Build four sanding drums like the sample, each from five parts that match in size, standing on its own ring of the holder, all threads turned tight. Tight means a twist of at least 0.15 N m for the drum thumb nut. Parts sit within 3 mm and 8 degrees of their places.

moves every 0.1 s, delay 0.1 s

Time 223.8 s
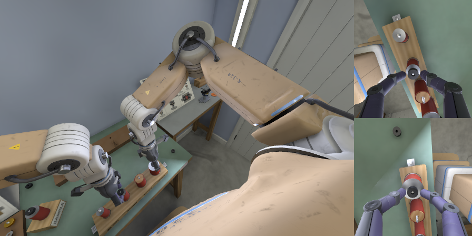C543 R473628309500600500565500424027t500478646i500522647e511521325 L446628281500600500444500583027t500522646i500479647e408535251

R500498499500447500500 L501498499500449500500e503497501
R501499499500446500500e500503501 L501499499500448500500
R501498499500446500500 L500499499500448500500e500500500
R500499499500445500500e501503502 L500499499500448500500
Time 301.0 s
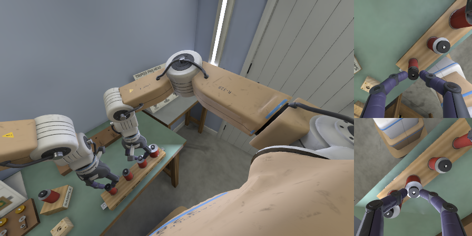C543 R457628316500600498402500480023t500480646i500520647e506535324 L432627287501600494598500522022t500521646i500482647e410526250

R501498499501447501500 L500499497501447501500
R501498498501448500500 L501499498501448501500i500498500
R501498499500448500500t500499500 L502499498501447501500
R500498499500448500500 L501499498501447502500t500501500
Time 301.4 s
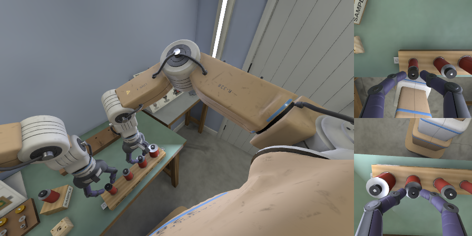C543 R457628316501600499438500422026t500479646i500521647e504529321 L432627286504600497561500579025t500521646i500480647e403531248

R501499499500449500500 L501498499500447502500
R501498499500449500500e499500499 L501498499500447502500e500503501
R501498499500449501500 L501499499500448502500e503499502
R502499499500448501500e500501500 L502499499500448502500e505497504
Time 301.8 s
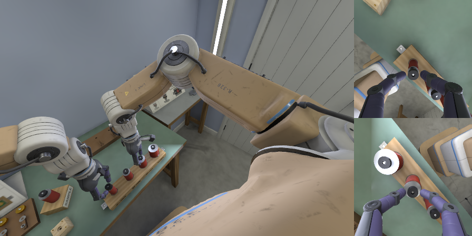C543 R457628316501600500521499402027t500478646i500521647e503527319 L432627286502600501475500597027t500522646i500479647e401535247

R502499499501447500500e500504501 L502499499499447501500
R501499499501447500500 L501498499499446501500e502500502
R500498499500449500500e499500499 L500499499500447500500e502497501
R501498499500449500500e501504502 L501499499500447500500e503497502
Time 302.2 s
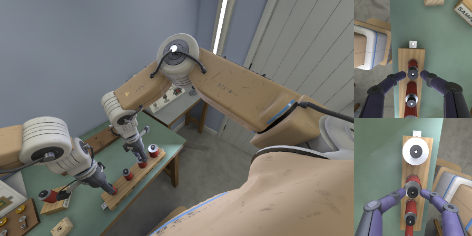C543 R457628316500600501585500447027t500478646i500521647e503526319 L432627286500600500413500548027t500522646i500479647e402535248

R502499499500448500500 L501499499500447500500
R501499499500448500500e499500499 L501498499500448500500e500500500
R501499499500447500500e500503501 L500498498500447500500e500499500
R501499499500448500500e501504502 L501498499500447500500e502499501
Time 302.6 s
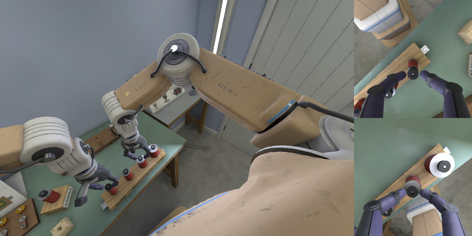C543 R457628316500600500598500522027t500478646i500521647e503526319 L432628286500600500404500472027t500522646i500479647e403535248

R501498499500447500500 L501499499500446500500e502500501
R501498499500449500500e500500500 L501499499500447500500e501500501
R501498499500449500500e500504502 L500498499500447500500e501499500
R501499500500448500500 L500498499500447500500e502501501
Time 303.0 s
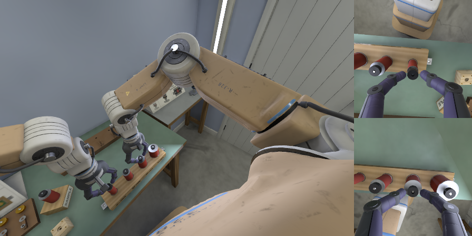C543 R457627316500600500561500579027t500478646i500521647e503526319 L432627286500600500446500416027t500522646i500479647e403534248

R501499499500447500500 L501499499500447501500
R501498499500451500500 L501499499501450501500
R501499499500469500500 L500499498500468500500
L500499498500489500500
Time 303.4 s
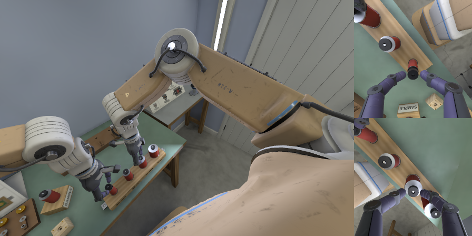C543 R457628316500600500489500599027t500478646i500521647e502523317 L432628286500600500521500402027t500522646i500479647e403537248

hold
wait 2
R501498499500500500500 L501498499
hold
L501498499
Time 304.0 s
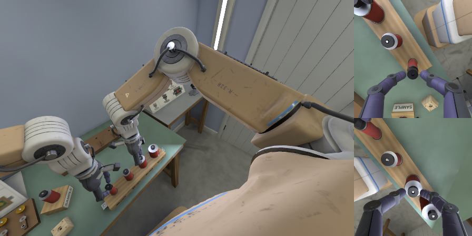C543 R457628316500600500479500598027t500478646i500522647e502523317 L432628286500600499530500405027t500522646i500479647e402537248

R501499499
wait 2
Rt500504500i500494499 Lt500495500i500505500
hold
Rt500504500 Li500505500
Rt500504500i500498500 Lt500495500i500506500
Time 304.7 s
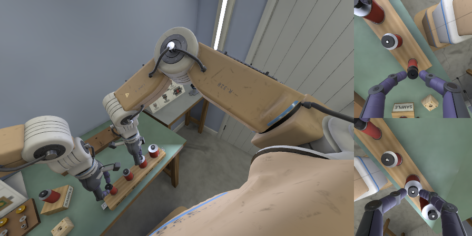C543 R457628316500600500479500598021t500481646i500518647e502523317 L432628286500600499530500405021t500519646i500481647e402537248

Rt500501499i500497499 Lt500498499i500505498
Rt500504498i500492497 Lt500495498i500509496
Rt500507497i500487495 L501499499t500492497i500514494
Rt500508497i500487495 Lt500491497i500512495
R501498499500503500500i500488496 L501498499500503500500i500512496
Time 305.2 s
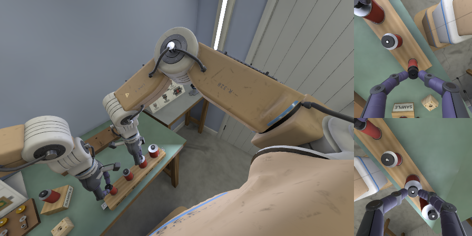C543 R457628316500600500479500598018t500482645i500517646e502523317 L432628286500600499530500405017t500518646i500484646e402537248

R501498499500522500500 L501498499500522500500e502493501
R501499499500542500500 L501499499500542500500
R501499499500551501500 L501499499500551500500
R501499499500551500500 L501499499500552500500
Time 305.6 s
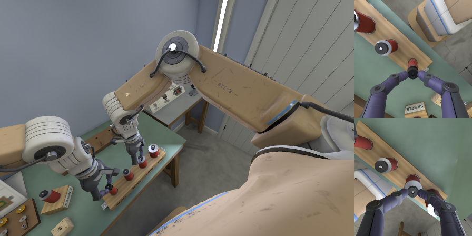C543 R457628316500600500502500600017t500483645i500516646e503525319 L432628286500600499507499400017t500517646i500484646e403535248

R501499499500551500500 L501499499500553500500e505488501
R501498499500551500500 L501499499500553500500
R501499498500553500500 L501498499500554500500
R501499499500552500500 L501499499500553500500
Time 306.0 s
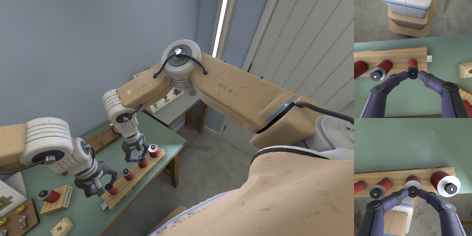C543 R457627316499600500579501562016t500483645i500516646e505530322 L432627286499600500426500432017t500517646i500484646e405529249

R501499499500553500500 L501499499500554500500e508488502
R501499499501552499500 L501499499500553500500
R501499499501552499500e498506500 L501499499500553500500
R501499499500553500500 L501499498500553500500
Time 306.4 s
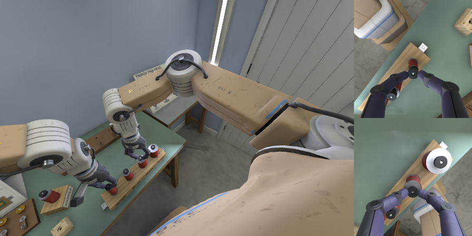C543 R457628316499600500600501498016t500483645i500516646e505535323 L432627286499600501400500496016t500517646i500484646e408525249

R501499499500553500500e499502499 L501499498500553500500e504496501
R501499499500552500500e497498497 L501499499500553500500e502499501
R501499499500552500500 L500499499500554500500e501501501
R501499499500551500500e498501499 L500499499500552500500e500503501
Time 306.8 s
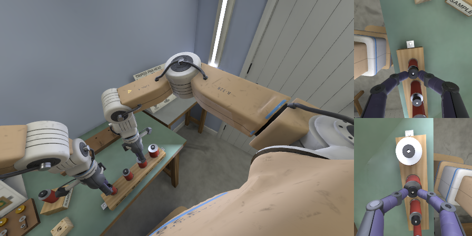C543 R457628316500600500560500420016t500483645i500516646e505535323 L432627286500600501435500576016t500517646i500484646e409522249

R501499499500553500500e498499498 L501499499500554500500e501502501
R501499499500553500500e498500498 L501499499500554500500e500503501
R502499499500553500500e499501499 L500499499500553500500
R502499499500552500500 L500499499500553500500e501502501
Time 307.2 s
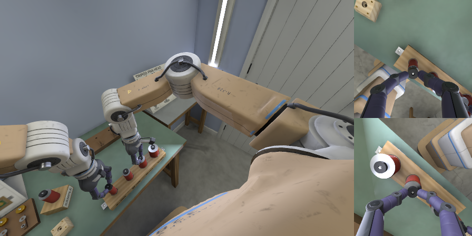C543 R457628316500600500487500401016t500483645i500516646e505536323 L432627286501600500510500599016t500517646i500484646e409522249

R502499499500552500500e499501499 L501499499500553500500e500504501
R501499499500551500500 L501499499500552500500e499504501
R501498499500552500500e499500499 L501499499501554500500e499504501
R502499499500552500500e499499499 L501499499501553500500e500503501
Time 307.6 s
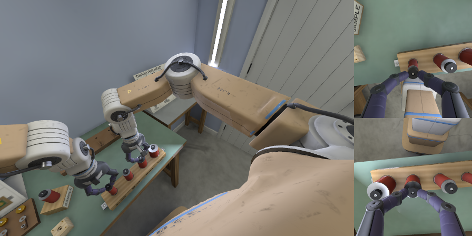C543 R457628316500600500420500440016t500483645i500516646e505536323 L432627286501600499579500562016t500517646i500484647e409522249

R502499499500553500500e499501500 L501499499500554500500e502501501
R501499499500549500500e500500500 L501499500500550500500e500503501
R501499499500530500500 L501499500500530500500
R502499499500511500500 L501499499500511500500
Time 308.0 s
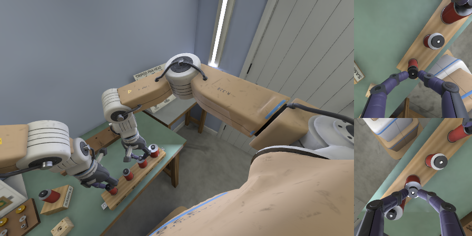C543 R457628316500600500400500503016t500483645i500516646e505536323 L432627286500600500600500497016t500517646i500484646e409523249

hold
hold
Rt500505499i500491497 Lt500494498i500509497
R501499499500496500500t500502500i500497499 L501499499500496500500t500498499i500503499
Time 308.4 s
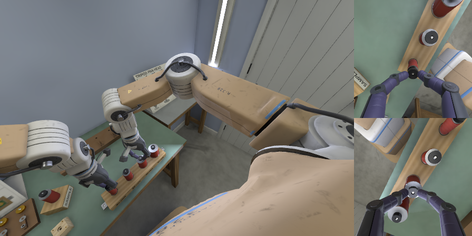C543 R457628316500600500402500521016t500483645i500516646e505536323 L432627286500600499598500479016t500517646i500484646e409523249

R501499499500478500500t500499500i500501500 L501499499500478500500t500501500i500499500
R501499499500459500500t500497500i500503500e497490496 L501499499500458500500t500503500i500497500
R501498499500451500500 L501500499500450500500t500504500i500496500
R501498499500448500500 L501499499500447501500
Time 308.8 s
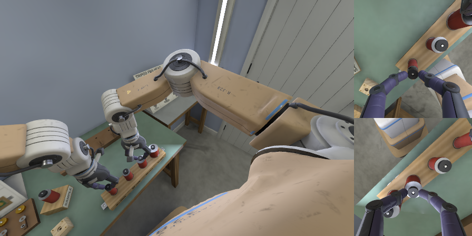C543 R457628316501600500402501479021t500481645i500519646e504534323 L432627286501600500598499522020t500519646i500482647e407525249

R501498499500449500500 L501499499500448501500
R501498499500448500500i500502500e496488493 L501499499500448501500
R500498499500448500500t500499500 L500499499500448500500
R501499499500447500500 L500499498501447500500
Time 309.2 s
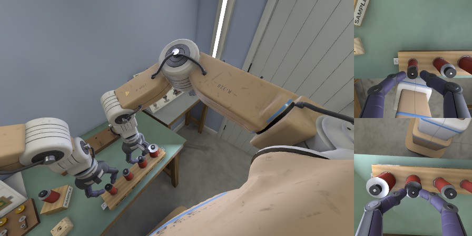C543 R457628316501600500445501417023t500480645i500520646e503528320 L432627286500600500554500584026t500521646i500479647e405530248

R501499499500447500500t500498500e499500499 L501499498500447501500
R501498499500447500500 L501499499500447501500t500501500
R501498499500448500500e500501500 L501499500500447500500e500503501
R501498499500448500500e500503501 L501498499500447500500
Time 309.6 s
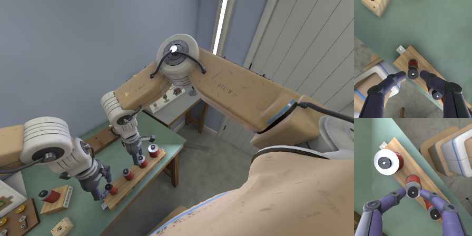C543 R457628316501600501522501402026t500478645i500521646e503526319 L432628286500600500476500597026t500522646i500479647e403535248

R501499499500448500500 L501498499500448500500e502499501
R501499499500447500500e500501500 L501499499500447500500e501499501
R501499499500447500500e501504502 L501499498500447500500e501499501
R501499499500448500500 L501499499500447500500
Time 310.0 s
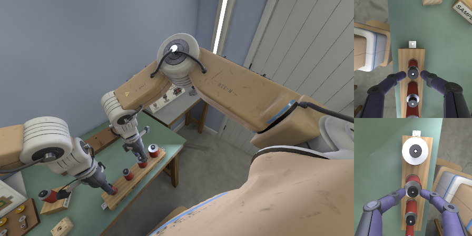C543 R457628316500600501584500446026t500478645i500521646e503526319 L432627286500600500414500551027t500522646i500479647e403534248

R501498499500448500500e500500500 L501498499500447500500e501500501
R501498499500448501500e501502502 L500499498500448500500
R501499499500447501500e501503502 L501499499500447500500e502499501
R501499499500447500500e500503501 L501499499500447500500
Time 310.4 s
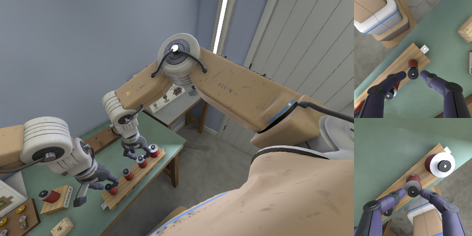C543 R457628316499600500598501522026t500478645i500521646e503526319 L432628286500600500403500475027t500522646i500479647e403535248

R501498500500448500500e499502500 L501498499500447500500e501499500
R501499499500448500500e499501499 L500499499500447500500e501500501
R501499499500447500500e499501499 L501499499500447500500e501500501
R501498499500448500500e499502499 L501498499500448500500e499501501
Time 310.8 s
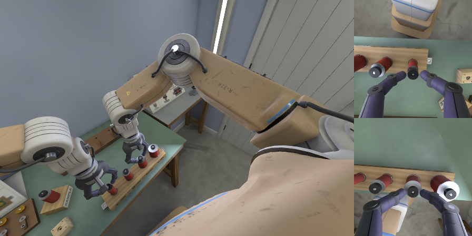C543 R457628316499600500561501580026t500478645i500521646e503526320 L432628286500600500443500418027t500522646i500479647e403535248

R501498499500448500500 L501498499500448500500e500499500
R501499499500453500500 L501499499500452501500
R501499499500470500500 L500499499500469501500
R501499499500489500500
